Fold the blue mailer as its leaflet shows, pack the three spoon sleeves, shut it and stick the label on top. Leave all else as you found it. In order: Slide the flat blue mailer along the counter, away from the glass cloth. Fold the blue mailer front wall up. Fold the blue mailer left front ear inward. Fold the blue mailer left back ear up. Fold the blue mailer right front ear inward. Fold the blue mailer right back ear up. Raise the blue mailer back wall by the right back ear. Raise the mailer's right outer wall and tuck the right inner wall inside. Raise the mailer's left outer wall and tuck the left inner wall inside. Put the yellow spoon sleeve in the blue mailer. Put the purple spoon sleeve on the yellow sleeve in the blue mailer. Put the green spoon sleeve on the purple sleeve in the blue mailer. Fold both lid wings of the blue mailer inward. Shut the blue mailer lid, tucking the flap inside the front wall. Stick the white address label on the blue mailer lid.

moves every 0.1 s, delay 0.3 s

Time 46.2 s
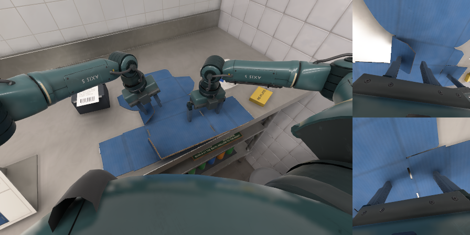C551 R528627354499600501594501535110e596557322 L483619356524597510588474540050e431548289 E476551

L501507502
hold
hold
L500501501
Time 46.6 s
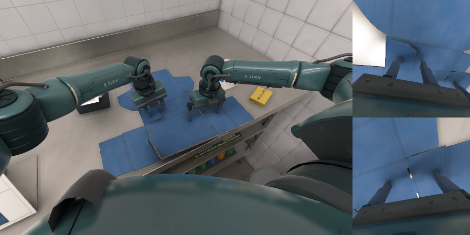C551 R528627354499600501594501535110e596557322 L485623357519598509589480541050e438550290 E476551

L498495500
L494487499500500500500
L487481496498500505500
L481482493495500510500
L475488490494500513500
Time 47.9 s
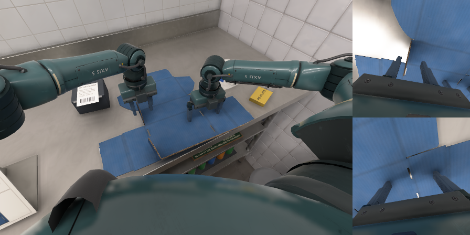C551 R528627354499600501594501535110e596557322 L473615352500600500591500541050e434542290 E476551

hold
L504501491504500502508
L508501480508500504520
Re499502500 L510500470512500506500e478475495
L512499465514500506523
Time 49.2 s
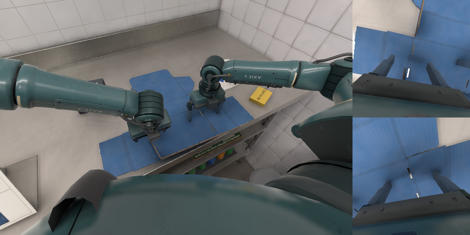C551 R528627354499600501594501535110e596556322 L483618324486594531591500541085e428529289 E476551

L497510506
L495507512
L494505514
L493506515
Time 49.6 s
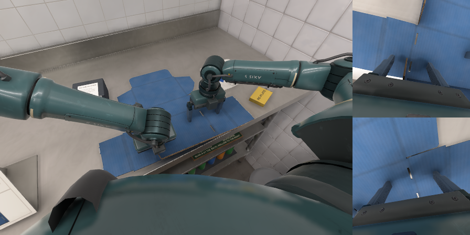C551 R528627354499600501594501535110e596556322 L484622320486594532591500542085e430532289 E476551

L493507514
L494508513
L496510509
L499511504
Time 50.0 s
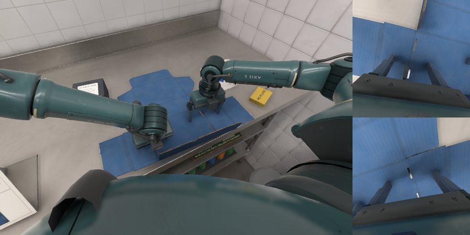C551 R528628354499600501594501535110e596556322 L482624325486594531591500542085e429533289 E476551

L499511502
hold
hold
R500498498499499499495 L499511502500500501500
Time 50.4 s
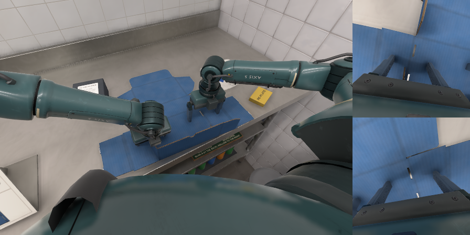C551 R528628354499600501594501535110e596557323 L481626329486594531591499542085e428535290 E476551

R501483497499499499485
R506464497
R513456492499502500484
R521460484498516503500
R528467477496532506478
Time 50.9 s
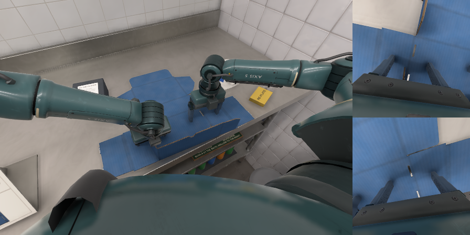C551 R529623352500600500593500536095e598554322 L481625328487594531591499542085e428534289 E476551

R533471473494541508500
R532475473492542508478
R529483473490542507500
R526492473489541506479
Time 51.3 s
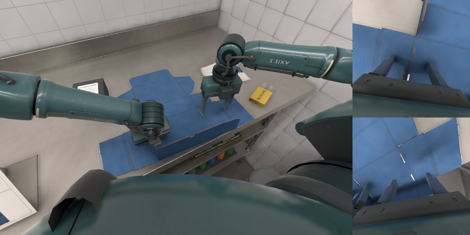C551 R538606345494600498600506507066e611545311 L481625328487594531591499542085e428534289 E476551

R523499473487541505500
R520505474486541505480
R518515476485540504500
R516525480486537503500
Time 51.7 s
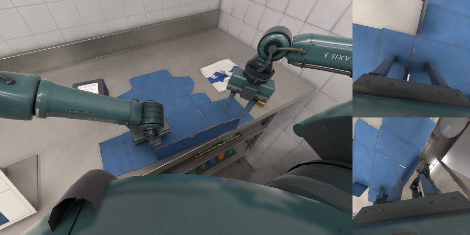C551 R550600333481598492585512448035e623535293 L481625328487594531591499542085e428534289 E476551

R510536489490524502500
R504544498
R500543503
R499535505500499500515
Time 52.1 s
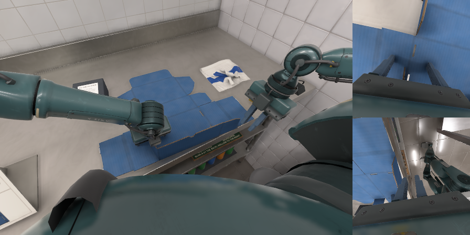C551 R557607323470594486544501410020e626529284 L481625328487594531591499542085e428534289 E476551

R495520513
R491508522501500500530
R488501527
R487500525500500499527
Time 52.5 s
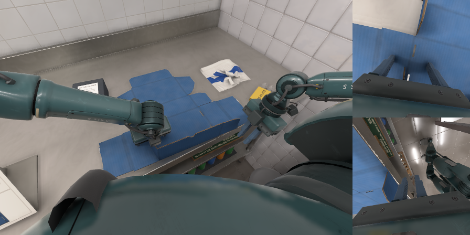C551 R557622323468594485541500409024e624534290 L481625328487594531591499542085e428534289 E476551

R483500518
R479500509500500500519
R475501502 L499511502
R471501497500500500496
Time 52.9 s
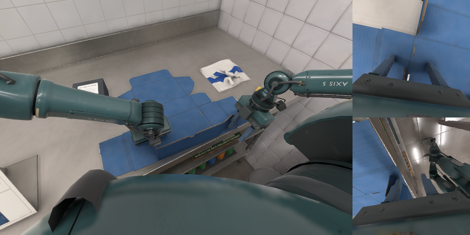C551 R553623332469594486542500409056e622539296 L481625328487594531591499542085e428534289 E476551

R470501493500500500500
R472501492500500500485
R478501493e491504512
R483501494500500501479e493501509
